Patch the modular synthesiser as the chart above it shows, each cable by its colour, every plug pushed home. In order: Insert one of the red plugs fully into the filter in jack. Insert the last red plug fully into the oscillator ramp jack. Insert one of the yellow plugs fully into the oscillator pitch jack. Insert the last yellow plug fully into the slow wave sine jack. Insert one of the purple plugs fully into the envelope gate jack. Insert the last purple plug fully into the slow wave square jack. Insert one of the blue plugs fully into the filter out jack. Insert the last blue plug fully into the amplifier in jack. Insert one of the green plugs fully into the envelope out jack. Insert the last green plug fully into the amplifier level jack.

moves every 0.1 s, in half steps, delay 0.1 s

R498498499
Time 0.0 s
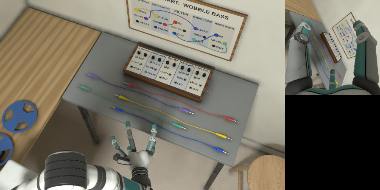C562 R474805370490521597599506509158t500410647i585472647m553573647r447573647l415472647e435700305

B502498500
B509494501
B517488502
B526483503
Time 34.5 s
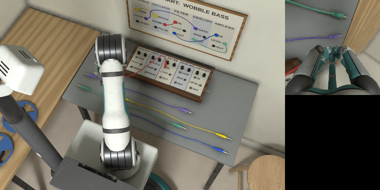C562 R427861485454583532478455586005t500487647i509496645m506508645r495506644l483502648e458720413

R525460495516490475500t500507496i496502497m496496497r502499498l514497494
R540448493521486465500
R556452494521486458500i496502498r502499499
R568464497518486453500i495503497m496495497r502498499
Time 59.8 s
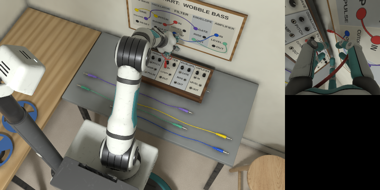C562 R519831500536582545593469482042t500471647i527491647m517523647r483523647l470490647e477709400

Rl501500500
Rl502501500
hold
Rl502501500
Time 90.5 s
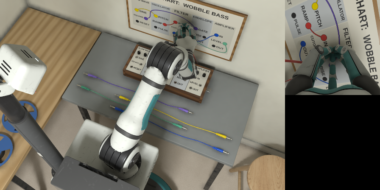C562 R533810509501503600595468500009t500488647i512496647m508510647r493511647l487497647e501721401

R487490500498496499500l511500495
R487490502
R487490502498498499500
R487490502496498501500
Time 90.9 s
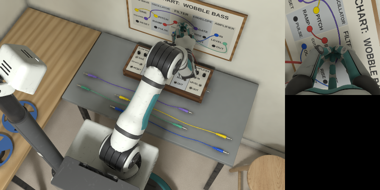C562 R531810510499503600595468502009t500488647i512496647m508510647r493511647l488497647e501721402

R487490502496498501500l512500496
R484490504498498499500
R484490504498498499500l512499495
R487490502498498501500l514500494
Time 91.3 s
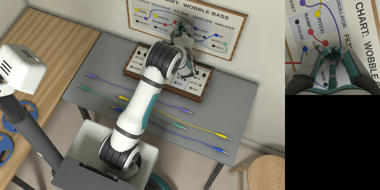C562 R529810511497503600595468504009t500488647i512496647m508510647r493511647l486497648e500721402

R487490502498496501500
R485490502
R485490502498498499500l514500494
R485490502498498499500
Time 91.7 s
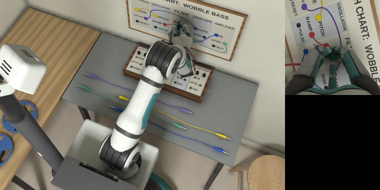C562 R526810512494503600595468507009t500488647i512496647m508510647r493510647l488496647e500722403

R485490502
R484490504496498501500
R484490504496496501500
R485490502l514500494
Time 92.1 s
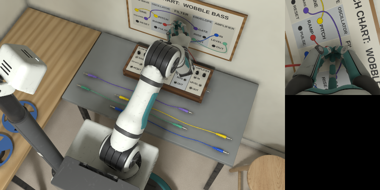C562 R524810513492503600594468509009t500488647i512496647m508510647r493510647l488496647e499722403

R485488502498498499500l515500493
R484488504498498499500
R484490504498498501500
R484490504498498501500
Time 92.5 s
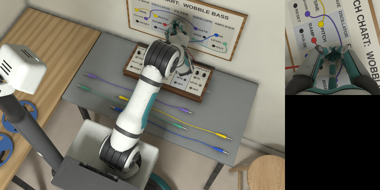C562 R522809514489502599594468511009t500488647i512496647m508510647r493510647l491496646e499722404

R487500502496498501500l503500498
R491502503
R493502502498498499500l502500499
R491500502500496500500l502500499
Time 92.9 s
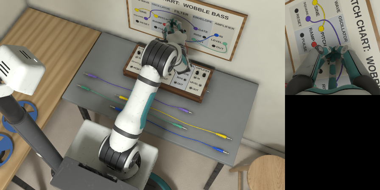C562 R519809515488504599594468513009t500488647i512496647m508510647r493511647l491496646e497721404

R489498501500496500500
R489498501l502500499
R489498501500498500500
R489498501500496500500l501500499
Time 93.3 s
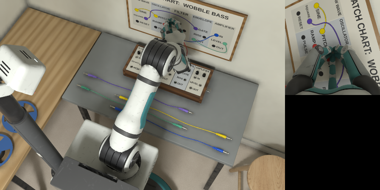C562 R517809516486504599594468515009t500487647i512496647m508510647r493511647l490496646e497721404

R491496502
R491496502500496500500
R489498501l501500499
R491498502500498500500
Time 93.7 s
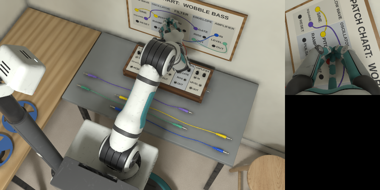C562 R514809517483504598593468518009t500488647i512496647m508510647r493511647l490496646e496722405

Rl501500499
Rl501500499
hold
Rl501500500
hold
Rl501500500
R501494496
R503490497
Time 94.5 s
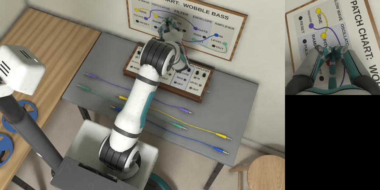C562 R513809517482504598593468518009t500488647i512496647m508510647r493511647l489496646e496722405

R505488497
R506486495499500502500
R506486495l501500500
R506486495l500499500
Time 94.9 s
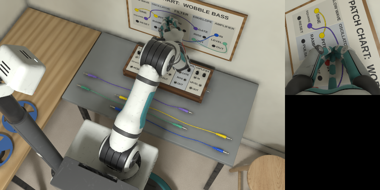C562 R514807517482504598593468518009t500488647i512496647m508510647r493511647l489496646e496721404

R505486497l501500500
R503486497l501500500
R503484497500500500500l501500500
R506484495
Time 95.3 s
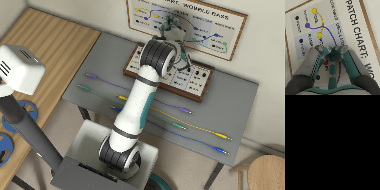C562 R515805517482504598593469518009t500487647i512496647m508510647r493510647l489496647e496720403

R506484495l501500499
R506486495
R503488497
R505488497
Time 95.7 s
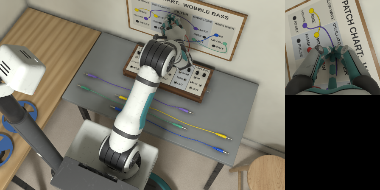C562 R516803516483503598593469518009t500487647i512496647m508510647r493510647l489496647e496718402

R505486497
R506486495
R506486495499500502500
R506486495
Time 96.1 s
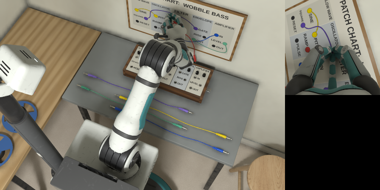C562 R517801516482503598593469518009t500487647i512496647m508510647r493510647l488496646e496717401

R505484497l501501500
R506486495
R504490495
hold
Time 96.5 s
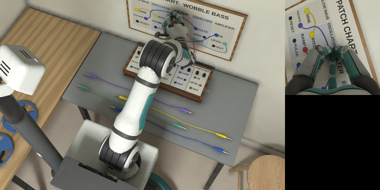C562 R518798516483503598594470517009t500488647i512496647m508510647r493510647l488496647e496716400

R501496498
Rl502500499
hold
hold
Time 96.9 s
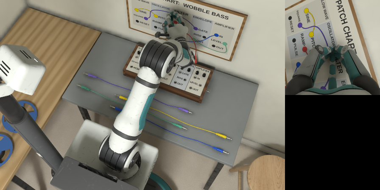C562 R518798516483503598594470517009t500488647i512496647m508510647r493510647l488496647e496716400

hold
hold
hold
R503492497498502499500
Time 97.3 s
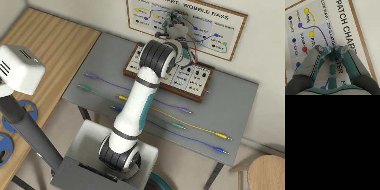C562 R518798516483503598594470517009t500488647i512496647m508510647r493510647l489496647e496716400

R508488494498504499500
R514478489498508499500
R519472487500510500500
R521470485500510500500
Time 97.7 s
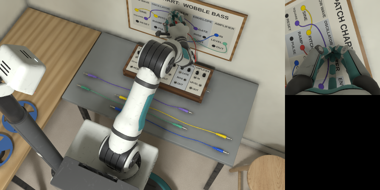C562 R520795515487503599594469513009t500488647i512496647m508510647r493510647l489496647e495714398

R525472485498510499500
R528474483498512499500
R528478481498512501500
R531484480498512501500
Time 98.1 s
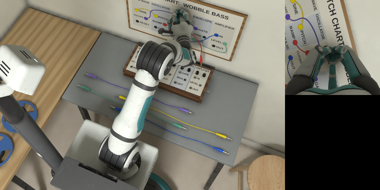C562 R526790512495503600595469505009t500488647i512496647m508510647r493510647l489496647e493710394

R533486481500514500500
R533488479500514500500
R533488479500512500500
R536490477498514499500
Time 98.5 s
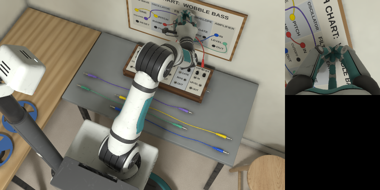C562 R533788508505503600595470496009t500488647i512496647m508510647r493510647l489496647e493707391

R536492477498514499500
R538496476498516499500
R541498475500516500500
R542500471500514500500
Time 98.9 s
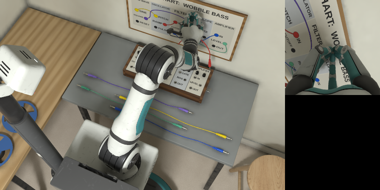C562 R542787504516503599594469486009t500488647i512496647m508510647r493510647l489496647e493706389

R545502469500514500500
R547506468498514501500
R547510468498512501500
R550512467500510500500
